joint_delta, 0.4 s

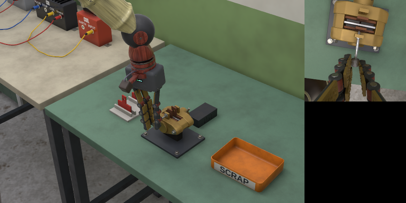R joints 13 21 29 87 0 37 -46, 634 -141 955, 9 -2 -100, 55 -83 7, 13. Torso joints 264. Camera 231 -1146 1752, 31 77 -56, 92 -40 -4

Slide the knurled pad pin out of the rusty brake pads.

R501486510516501467495487
